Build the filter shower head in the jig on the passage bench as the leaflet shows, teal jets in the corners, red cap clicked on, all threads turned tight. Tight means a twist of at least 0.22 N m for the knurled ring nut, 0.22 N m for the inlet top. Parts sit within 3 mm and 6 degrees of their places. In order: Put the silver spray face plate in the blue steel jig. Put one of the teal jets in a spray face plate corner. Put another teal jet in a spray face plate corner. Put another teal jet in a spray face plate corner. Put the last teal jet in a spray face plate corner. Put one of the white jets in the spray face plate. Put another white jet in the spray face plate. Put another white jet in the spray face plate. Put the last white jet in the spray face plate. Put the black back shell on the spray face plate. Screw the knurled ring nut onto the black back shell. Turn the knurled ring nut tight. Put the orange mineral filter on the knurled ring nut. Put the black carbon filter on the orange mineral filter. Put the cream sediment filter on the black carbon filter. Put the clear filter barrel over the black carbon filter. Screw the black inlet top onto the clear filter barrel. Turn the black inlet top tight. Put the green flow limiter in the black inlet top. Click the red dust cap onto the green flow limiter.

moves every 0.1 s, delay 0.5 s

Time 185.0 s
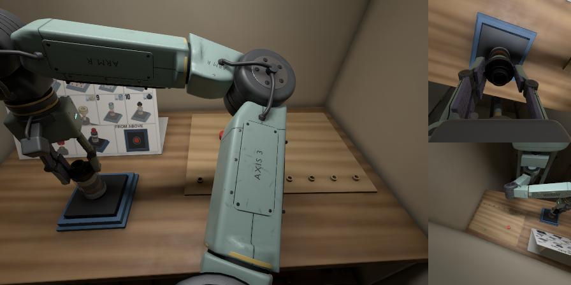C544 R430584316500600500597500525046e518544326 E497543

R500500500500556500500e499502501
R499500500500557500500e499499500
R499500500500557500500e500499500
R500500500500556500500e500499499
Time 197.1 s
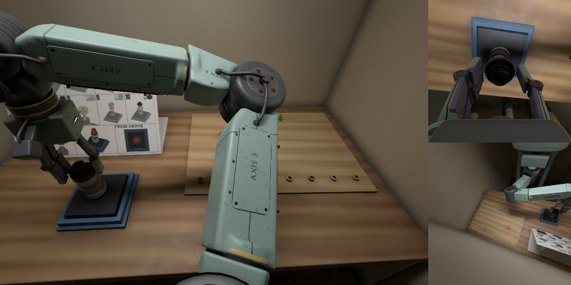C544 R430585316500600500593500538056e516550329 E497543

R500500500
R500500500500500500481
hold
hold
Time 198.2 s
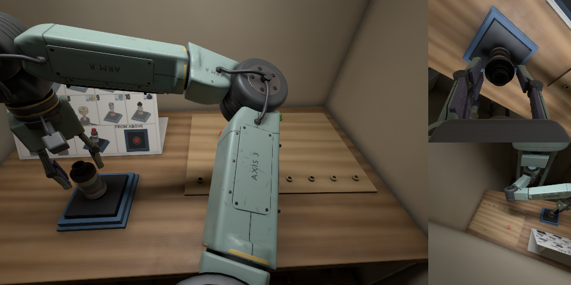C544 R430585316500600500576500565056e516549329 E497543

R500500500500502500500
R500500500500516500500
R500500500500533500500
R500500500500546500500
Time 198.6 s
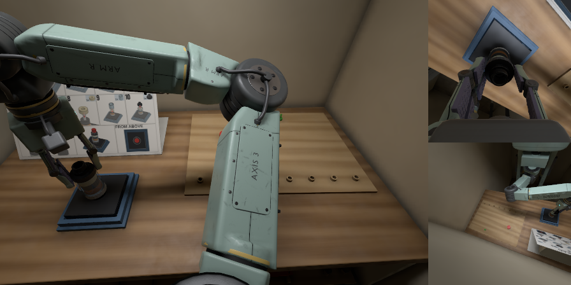C544 R430585316500600500576500565046e516549329 E497543

R500500500500554500500e505485492
R500500500500556500500e502493496
R500500500500557500500e501498499
R500500500500557500500e499503501
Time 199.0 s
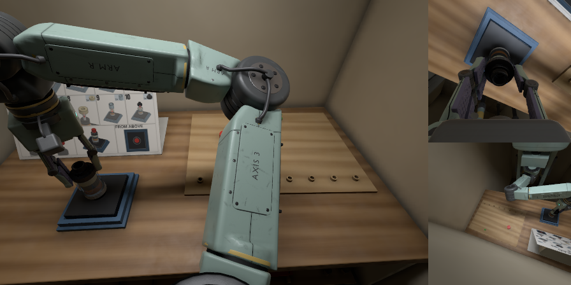C544 R430585316500600500589500545046e517546327 E497543

R499500500500558500500e500499499
R499500500500556500500e500498499
R500500500500557500500e500502501
R500500500500557500500e500502501
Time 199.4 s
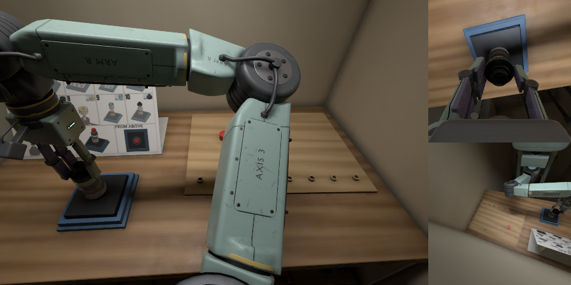C544 R430585316500600500594500466046e518541325 E497543

R500500500500558500500e500500500
R500500500500558500500e500500500
R500500500500557500500e500498499
R500500500500553500500e499501501
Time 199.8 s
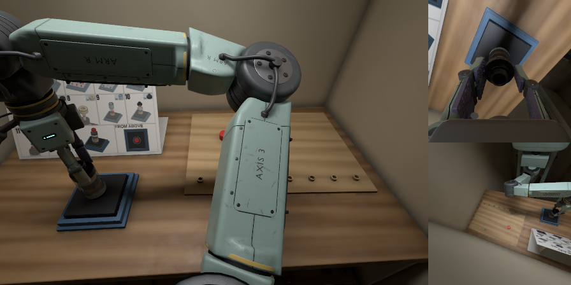C544 R430585316500600500536500407046e518541325 E497543

R500500500500546500500e500498499
R500500500500538500500e499502501
R500500500500530500500e499503502
R500500500500521500500
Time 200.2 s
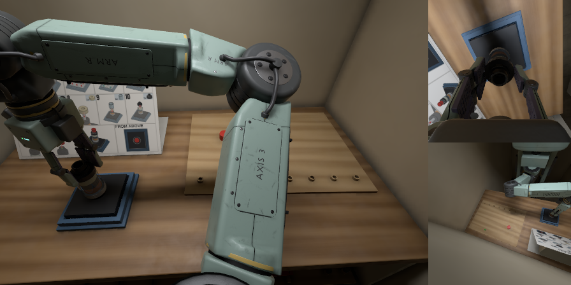C544 R430585316500600500453500412046e519541325 E497543

R500500500500514500500
R500500501500507500500
hold
hold
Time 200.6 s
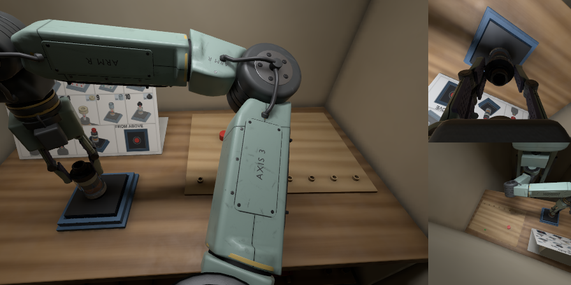C544 R430585316500600500412500452046e518542325 E497543

R500500500500511500500e499501500
R500500500500521500500e498506503
R500500500500516500500
hold
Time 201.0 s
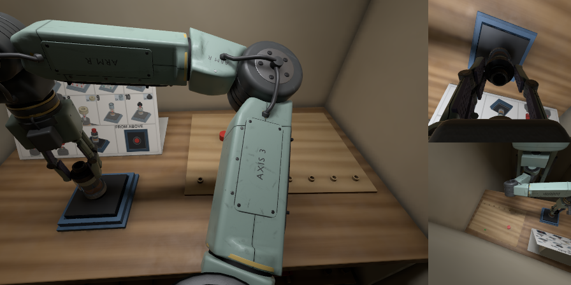C544 R430586316500600500407500463046e519541325 E497543

hold
R500500500500507499500e499499500
R500500500500513499500
R500500500500510500500
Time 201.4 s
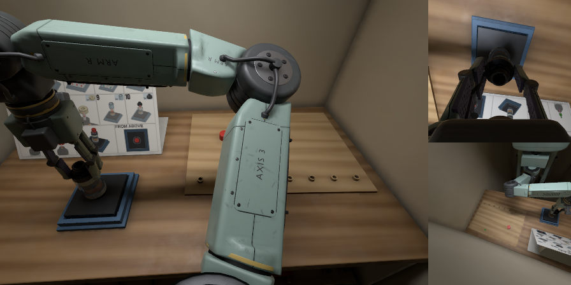C544 R430585316500600500402500482046e518542325 E497543

hold
hold
R500500499500510500500e500500500
R500500499500517500500e498507504
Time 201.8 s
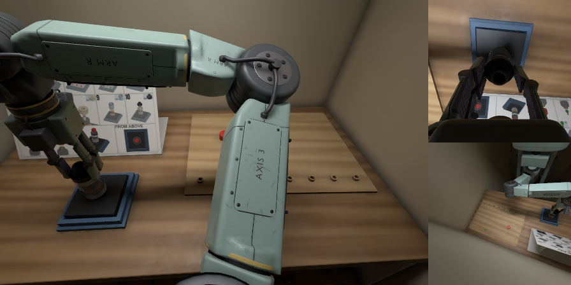C544 R430585316500600500400500491046e518541325 E497543

R500500498500513500500
hold
hold
R500500500500500500500
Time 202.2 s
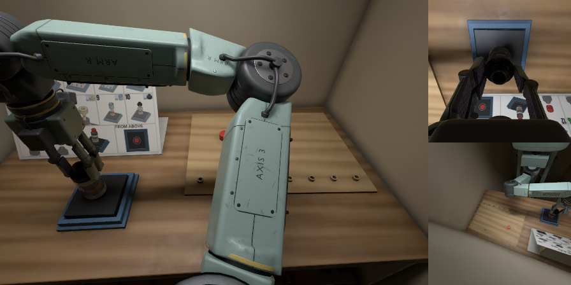C544 R430585317500600500400500499046e519541325 E497543

hold
hold
hold
R500500499500500500512
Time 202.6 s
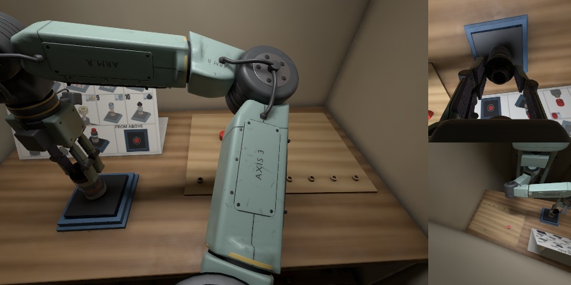C544 R430585316500600501400500509046e518543326 E497543

hold
hold
hold
hold
R500495500
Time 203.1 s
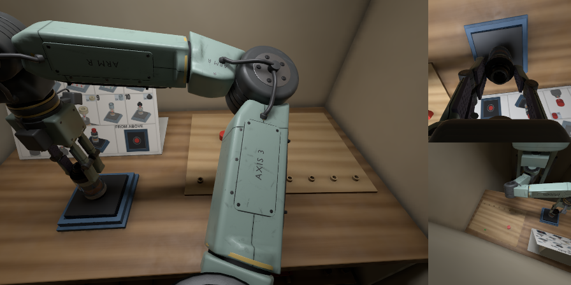C544 R430586317500600500400500509046e518543326 E497543

R499489500500501500500
R501479500
R504471502500501500500
R518469512500507500500
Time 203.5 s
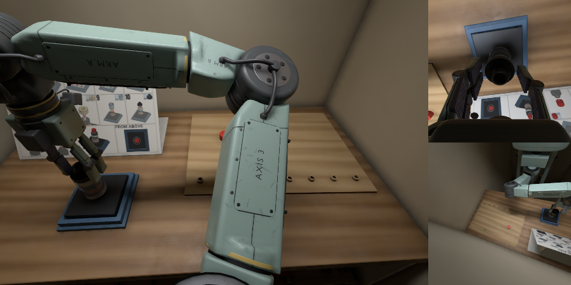C544 R430586316500600500400500509058e518543326 E497543

R535474523499514500500
R546487530499518500500e539503488
R552499533500520500500e544509487
R552507533500521499500e543510485
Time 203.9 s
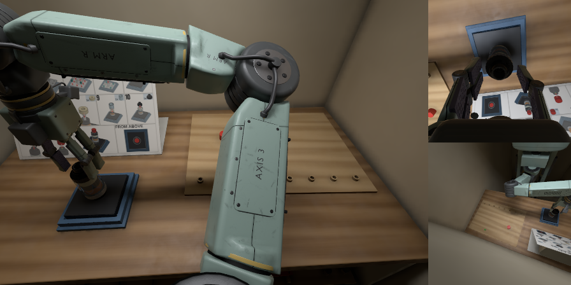C544 R431579316500600500400500510058e518539324 E497543

R552509534500521499500e540510483
R553509535500521499500e537510482
R553509534500520499500e533510482
R552509534501519499500
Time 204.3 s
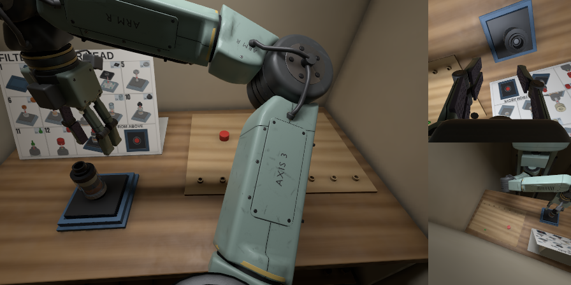C544 R446570327499600500405499531058e534539318 E497543

R553509535501519499500
R553509534500519500500
R554509534500519500500
R553509534501520499500
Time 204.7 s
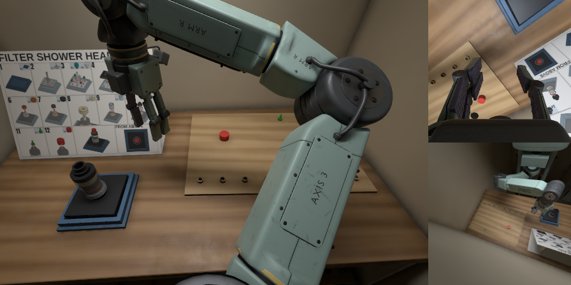C544 R469574342500600499419500559058e550544311 E497543

R553509535501522499500e510507493
R552509535501522499500
R553509535500522499500
R552508534501521499500
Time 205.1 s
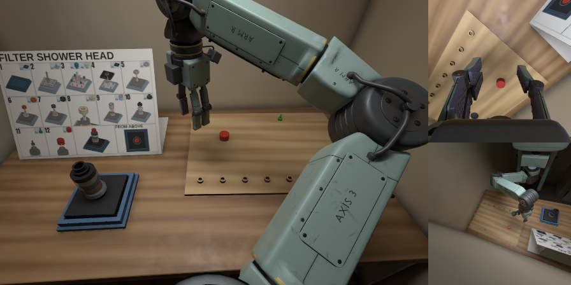C544 R492578357499600499439500579058e560547304 E497543

R551508534501521499500
R553509535501521499500
R551509535501520499500
R551510535501521499500
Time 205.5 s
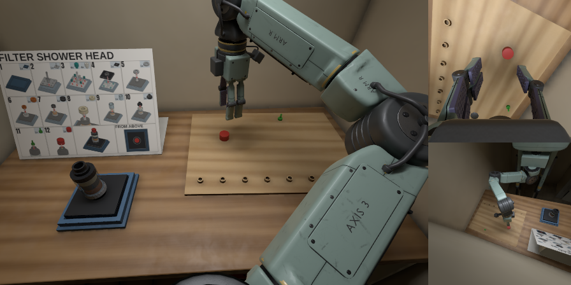C544 R512581371500600500464500593058e563549302 E497543

R549512534501521499500
R538518526501515499500
R522523516501508499500
R509520508
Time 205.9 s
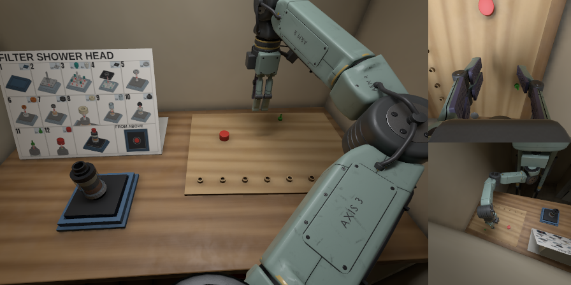C544 R538585387500600499499501600058e561551306 E497543

R502514504
R499506502
hold
hold
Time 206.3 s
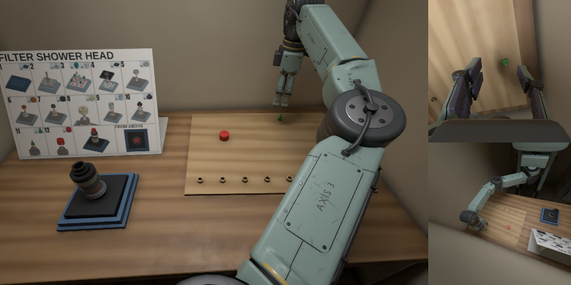C544 R556592399499600499524502597058e554555313 E497543

R500500500
R500500500501500500460
R500505500501500500460
R500511500500500500460
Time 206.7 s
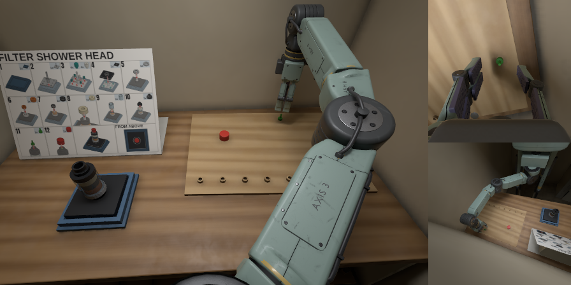C544 R557597401500600499525501597058e555557313 E497543

R500515500
R500516500
R500515499
R500515499
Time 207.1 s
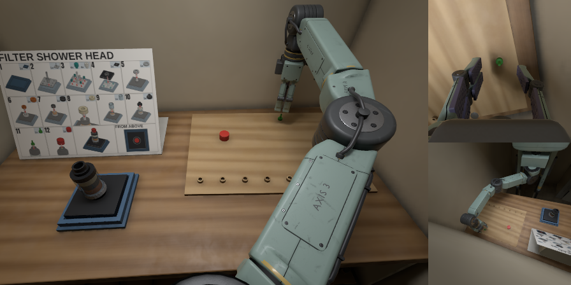C544 R557597401500600500525500597054e556557313 E497543

R500510500
hold
hold
hold
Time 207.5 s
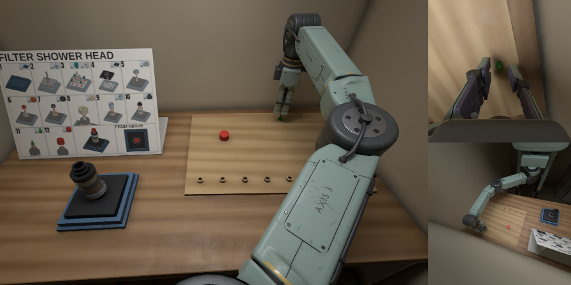C544 R557603401500600500525500597021e558560312 E497543

R500499500500500500483
hold
R500500500
hold
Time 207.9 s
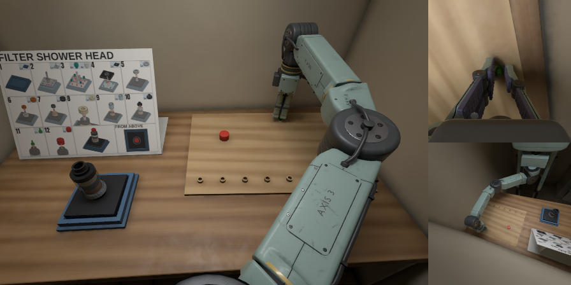C544 R557607401500600500525500597017e559562312 E497543

hold
hold
R500498500
R500493500
R497485499
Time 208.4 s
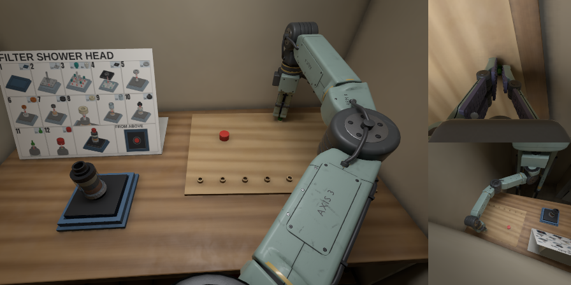C544 R557607401500600500525500597006e559561312 E497543

R492478495500499500500
R482476488500495500500
R467479478500490500500
R455483470499486500500e515493482
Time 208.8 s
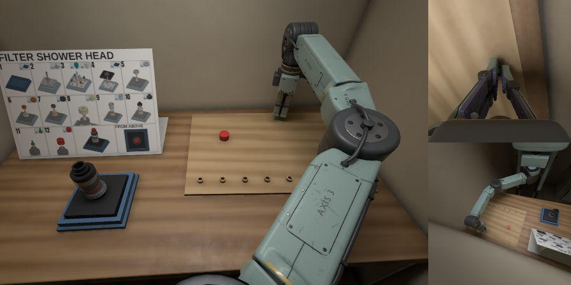C544 R557606401500600500525500597005e558561312 E497543

R451487467499485501500e513496485
R450489467499485501500e509496488
R449488467499485501500
R448488467499485501500
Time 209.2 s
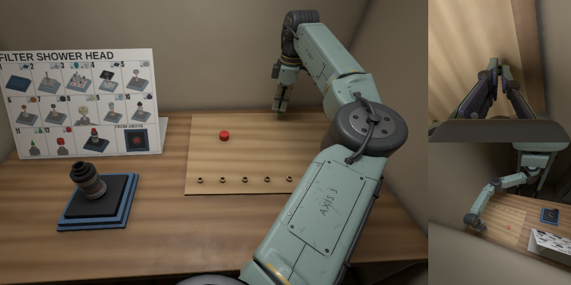C544 R551597397500600501520499598005e561556308 E497543

R449488467499486501500
R448488466499486501500
R447488466499485501500
R449489467499486500500
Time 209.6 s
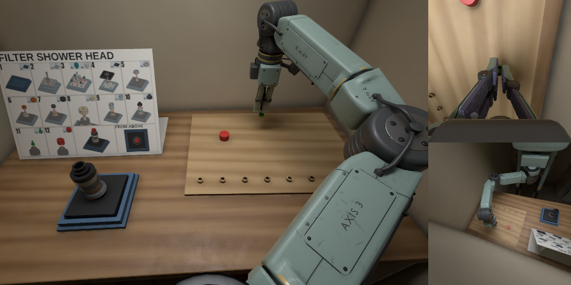C544 R530591383501600501498499600005e565553302 E497543

R449488467499487500500e487493511
R448488467499486501500
R448489467499484501500
R447488466499484501500
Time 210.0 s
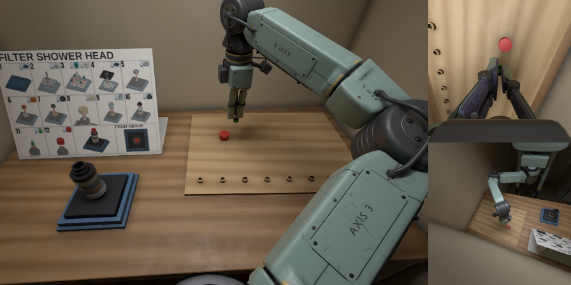C544 R508586368501600501477499597005e564549301 E497543

R449488467499484501500
R448488467499484501500e470490518
R447488467499484500500e466489519
R448488467499485500500e463488518
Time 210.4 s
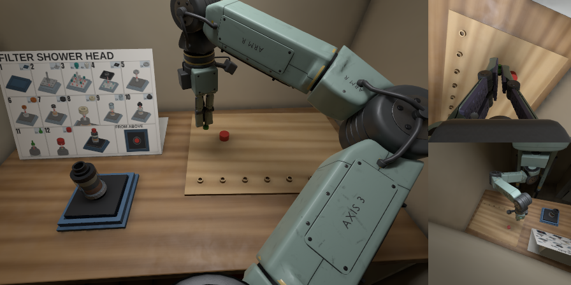C544 R486581353501600501457499590005e557546306 E497543

R448488466500485501500e461487515
R449488467500485501500e458487513
R449488467499485501500e455488512
R454492470499487501500e455499516
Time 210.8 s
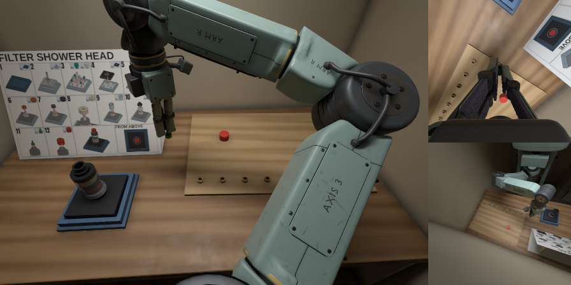C544 R464576338500600501437500578005e545540313 E497543

R465500478500490501500e463509517
R479507487500494501500e477509511
R490509494
R498507498
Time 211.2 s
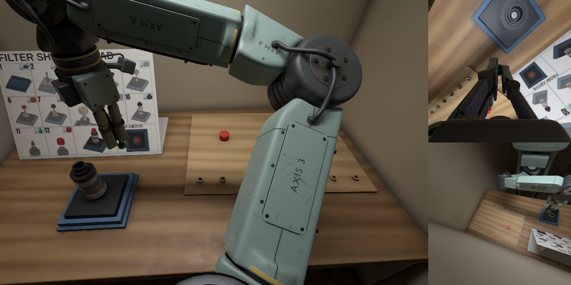C544 R445571326501600501423500564005e531536317 E497543

R500504500
hold
hold
hold
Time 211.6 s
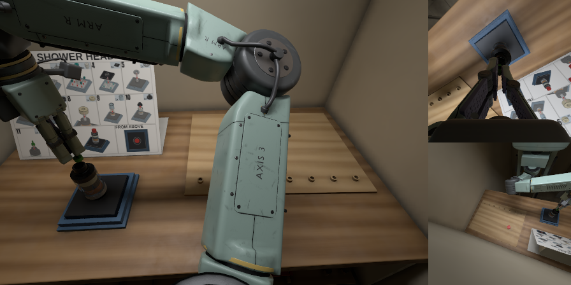C544 R429571315500600500414500551005e515537323 E497543

hold
R500503500
R500505499
R500505499
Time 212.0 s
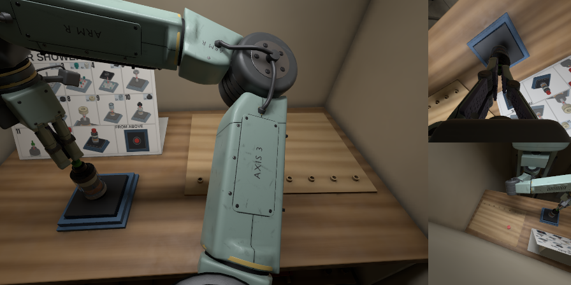C544 R429573315500600500414500551005e516538323 E497543

R500505500
R500505500
R500505500
R500506500
R500506500
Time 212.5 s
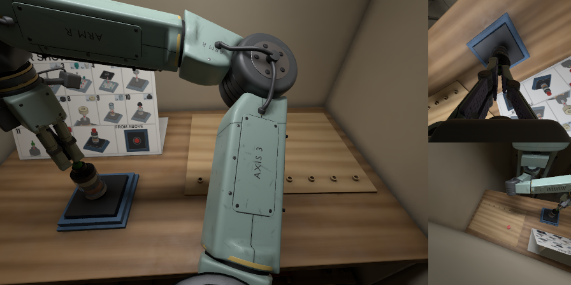C544 R429574315500600500414500551005e516538324 E497543

R500505500
R500504500
hold
hold
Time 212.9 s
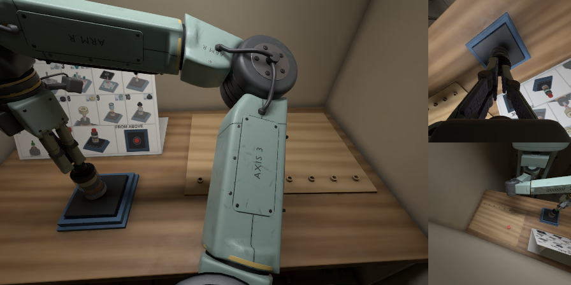C544 R429577315500600500414500551005e516539324 E497543

R500500500500500500510
hold
hold
hold
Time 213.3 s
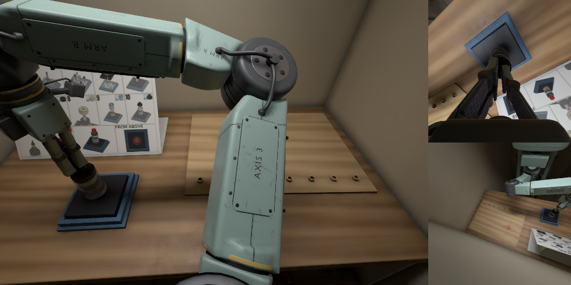C544 R429578315500600500414500551005e516540324 E497543

hold
R500496500
R501490500
R507488505500503500500
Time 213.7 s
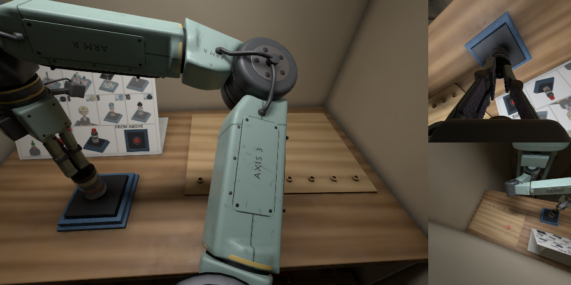C544 R429578315500600500414500551016e516540324 E497543

R516490512500508500500
R529497522500515500500e527503494
R541505530500521500500e538507491
R546509534500523500500e542509488
R549510536500525499500
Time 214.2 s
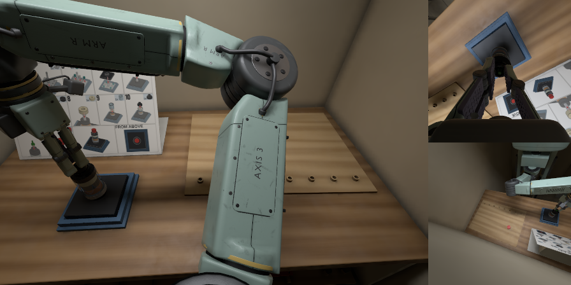C544 R430576315500600500414500551016e517538323 E497543

R547510535500524499500
R548511536500525500500
R548511536500525500500
R547510535500524499500e526508485
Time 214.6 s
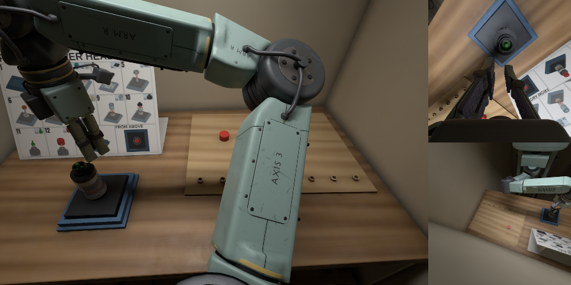C544 R443575325499600500429499571016e533541320 E497543

R549510536500525499500e523508486
R548510536501524499500e520506486
R547510535501524499500e517506488
R547510535500524500500e513505490
